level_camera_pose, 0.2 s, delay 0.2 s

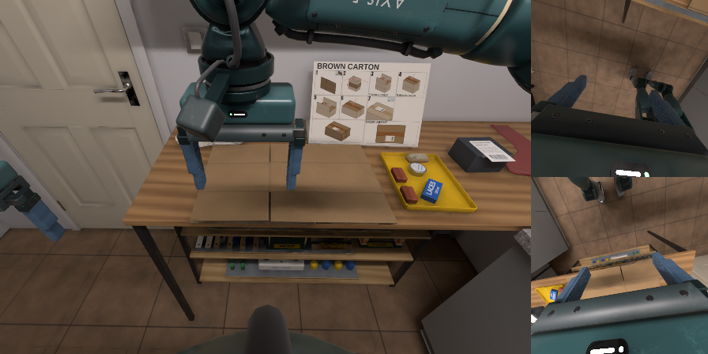R -27 218 239, 0 100 0, -100 0 1, 110. L -379 306 218, 0 100 0, 100 0 -1, 110. Base. Head 0 42. Camera 547, 0 67 74, 100 0 0
R493555310500600500400500501110 L405577304500600500600500499110 B500500500 E500500

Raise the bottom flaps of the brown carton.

R494557311499599490400500509110 E498500
